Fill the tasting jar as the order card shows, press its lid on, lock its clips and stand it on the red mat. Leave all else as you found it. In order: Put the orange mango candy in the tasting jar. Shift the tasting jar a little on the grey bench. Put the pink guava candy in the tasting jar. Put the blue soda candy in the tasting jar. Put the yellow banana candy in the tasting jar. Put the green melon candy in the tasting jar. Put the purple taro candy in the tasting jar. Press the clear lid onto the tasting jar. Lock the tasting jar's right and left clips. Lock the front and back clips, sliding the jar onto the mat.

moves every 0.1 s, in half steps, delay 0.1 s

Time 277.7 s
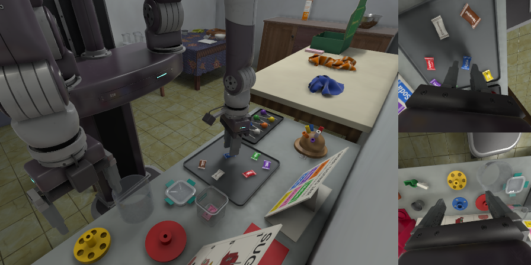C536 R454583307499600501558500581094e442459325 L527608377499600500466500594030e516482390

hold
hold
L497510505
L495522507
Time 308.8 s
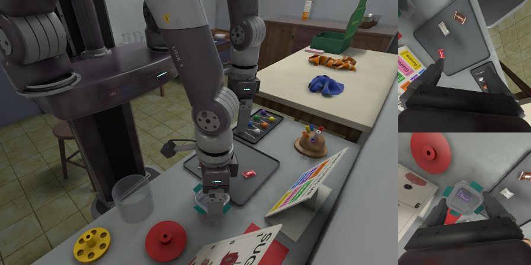C536 R511600324500600500492500600082e478482337 L529582380499600499485500599094e507462403

R498524500
R498526500
hold
hold
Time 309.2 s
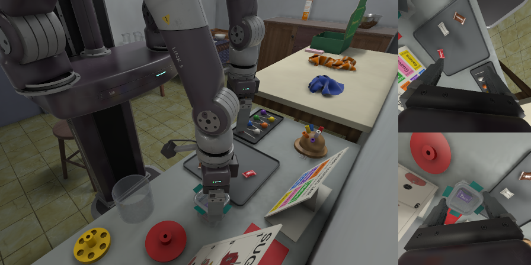C536 R511600324500600500492500600082e478483337 L528581380500600499485501599094e507462402

R498518500
R498512502
R498502502
R496494501
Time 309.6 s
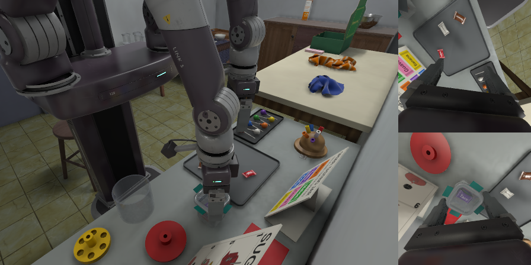C536 R511600324500600500492500600082e478483337 L529582380499600499485500599094e507462403

R496492501
R498492502
hold
hold
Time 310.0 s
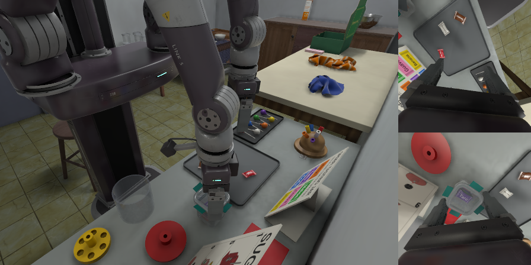C536 R511599325500600500492500600082e477481337 L529582380499600499485500599094e507462403

hold
R498502500
R498506500500500500512
hold
hold
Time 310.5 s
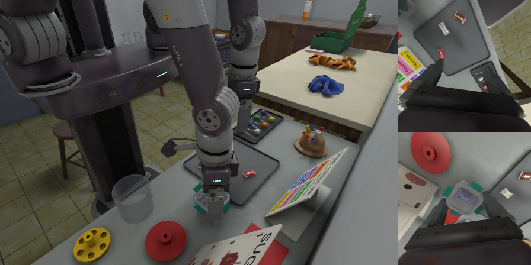C536 R511600325500600500492500600084e478482337 L529582380499600499485500599094e507462403

R498500500
R498498500
R498490500
R498484502
R498480502
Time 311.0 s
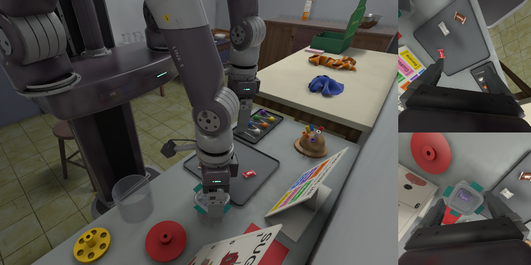C536 R511600324500600500492500600094e478482337 L529582380499600499485500599094e507462403

R500480500500508500495
R500488500500544500500
R498496500500582500500
R498498500502598500500
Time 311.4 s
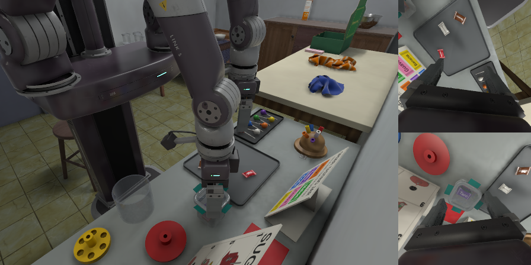C536 R511596325500600500506500600089e476479338 L529582380499600499485500599094e507462403

R498498500502594500500
R498498500500560500500
R498500500500522500500
hold
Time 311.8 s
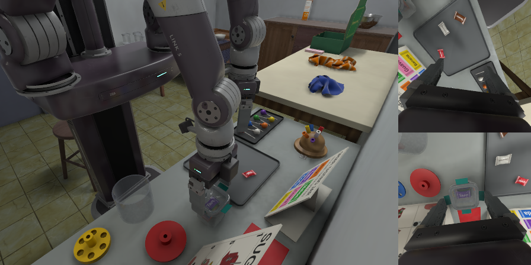C536 R511596324499600500564500577089e476479338 L529582380499600499485500599094e507462403

R500498502
hold
hold
hold
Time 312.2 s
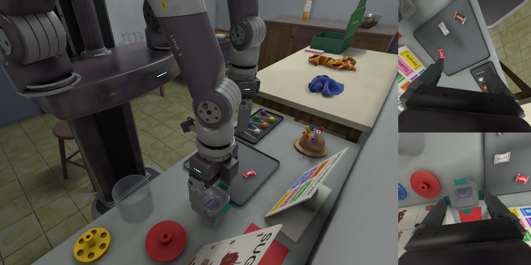C536 R511596325499600500565500576089e476479338 L529582380499600499485500599094e507462403

R498510500
R500520500
R500524500
R500522500500500498471
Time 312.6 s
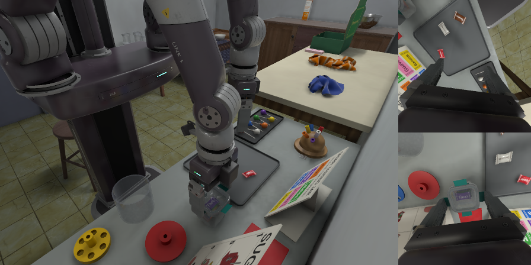C536 R511599325499600500564500576089e477481337 L529582380499600499485500599094e507462403

R498518500
R498512500
R498512500
R498514500
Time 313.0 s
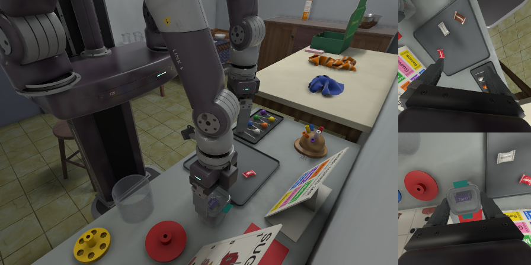C536 R511601324500600500564500576070e478483337 L529582380500600499485501599094e507462403

hold
hold
R496514501500500500518
hold
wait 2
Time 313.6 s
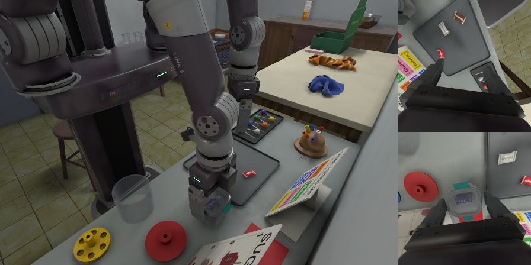C536 R511603325500600501564500576088e479484337 L529582380499600499485500599094e507462403

R498488502
R498478502
R498470500
R498468500
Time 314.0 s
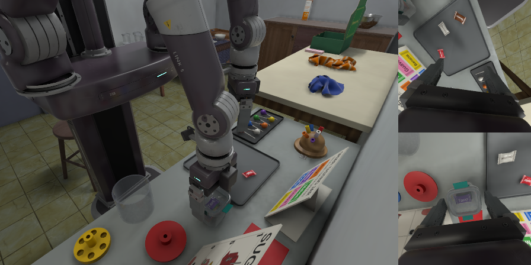C536 R511601325500600501564500576088e478483337 L529582380499600499485500599094e507462403

R498476500500514500500
R500488500500536500500
R500496500500560500500
R500498500500584500500
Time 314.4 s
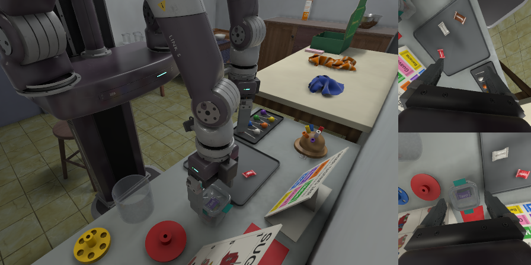C536 R511596324500600500573500568088e476479338 L529582380499600499485500599094e507462403

R498498502500596500500
R498498502502600500500
R498500500502602500500
R498500500502602500500
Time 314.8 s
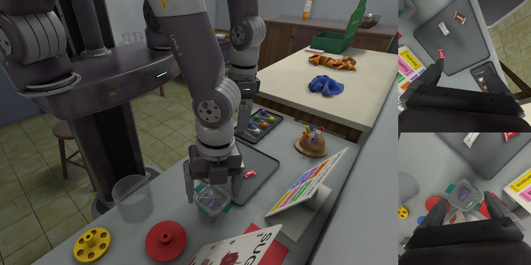C536 R511596325500600500600500506088e476479338 L529582380499600499485500599094e507462403

R500498500500592500500
R500498500500572500500
R498498500500546498500
R498498500500520498500
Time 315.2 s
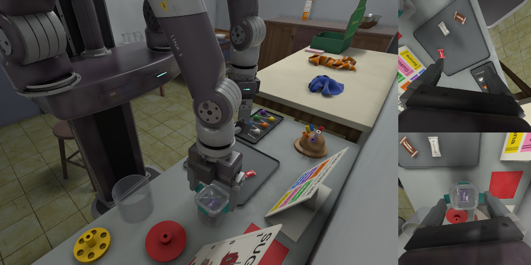C536 R511596324500600500582500443088e476479338 L529582380499600499485500599094e507462403

R498498500500504500500
hold
hold
hold
R498510502500498500500
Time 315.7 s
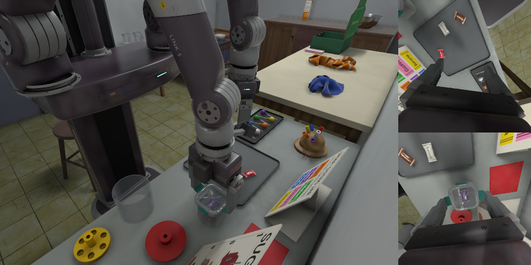C536 R511596324500600500576500435088e476479338 L529582380499600499485500599094e507462403

R498520502
R498524500500498500500
R498522500500498500471
R498518500
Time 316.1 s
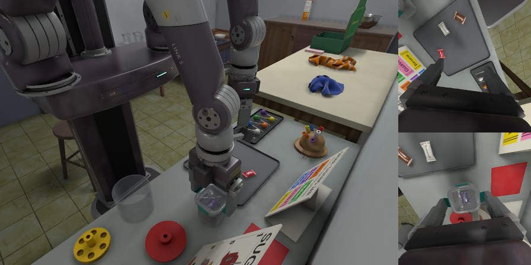C536 R511600324500600500577500436088e478482337 L529582380499600499485500599094e507462403

R496512501
R496514501
hold
hold
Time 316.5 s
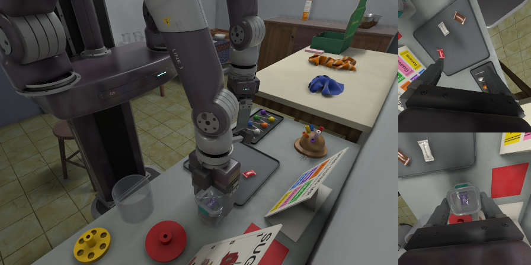C536 R511601324501600500577499437070e478483337 L529582380499600499485501599094e507462403

R496506501
R498496500
R503484495
R512474489
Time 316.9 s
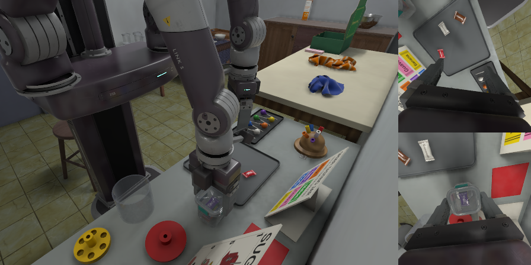C536 R511601324500600500577500437070e478483337 L529582380499600500485500599094e507462403

R526480479
R542490465
R556496454
R563498449500502498500
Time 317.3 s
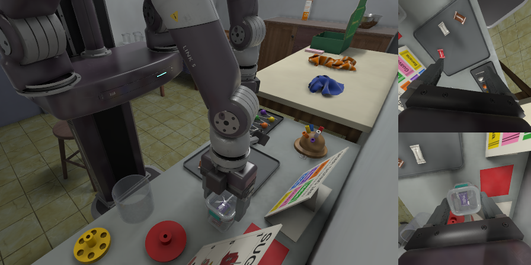C536 R518597318499600501577501436070e479484335 L529582380499600499485501599094e507462403

R563498449
R558498452
R546502463
R533508473
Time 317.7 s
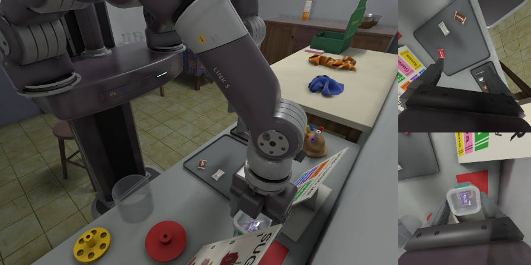C536 R532598308499600501577501436070e483493330 L529582380499600499485500599094e507462403

R517512484
R505514495
R500508500
hold
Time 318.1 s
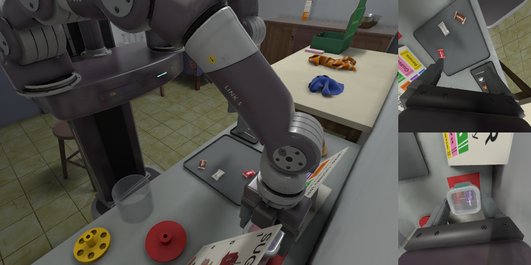C536 R535600305500600500577500436070e485500328 L529582380499600499485500599094e507462403

hold
hold
R498502500500500500511
hold
hold
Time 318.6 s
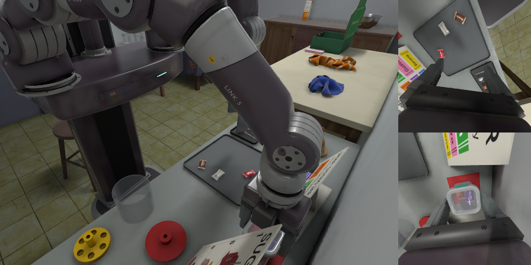C536 R535601305500600500577500436082e485500328 L529582380499600499485500599094e507462403

hold
R498488502
R498474502
R494454503
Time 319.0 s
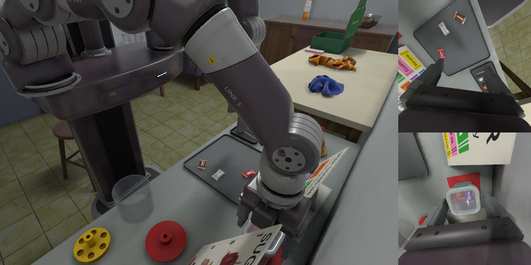C536 R535600305500600500577500436081e485499328 L529582380499600499485500599094e507462403

R487432509
R470430522
R446446539
R437462545
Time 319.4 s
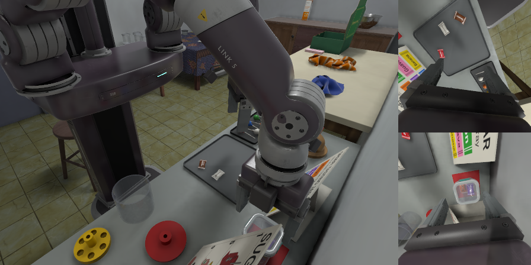C536 R532588307501600500577500436081e481488330 L529582380499600500485500599094e507462403

R446474539
R464486525500500502500
R482494512
R495498505
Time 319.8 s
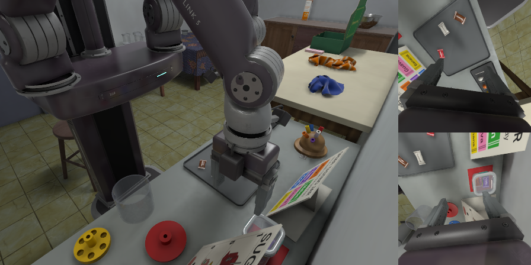C536 R521582315501600500577499436081e475476335 L529582380499600499485500599094e507462403

hold
hold
hold
R498498500
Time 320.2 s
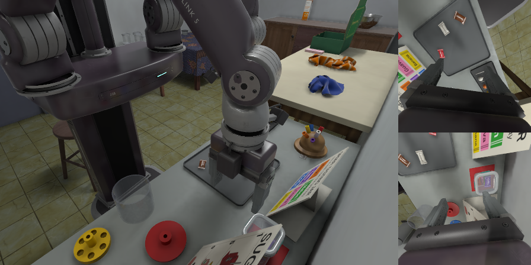C536 R521582315500600500577500436081e475476335 L529582380499600499485500599094e507462403

hold
hold
hold
hold
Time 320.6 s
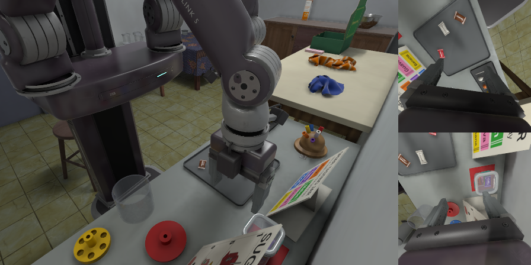C536 R521582315500600500577500436081e475476335 L529582380499600499485500599094e507462403

hold
hold
hold
hold
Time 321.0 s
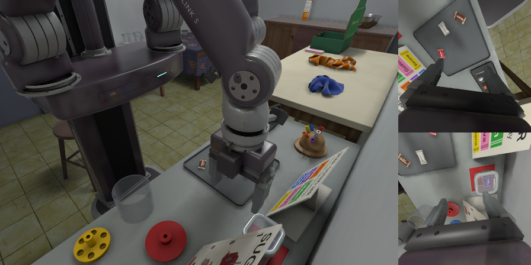C536 R521582315500600500577500436081e475476335 L529582380499600499485500599094e507462403

done
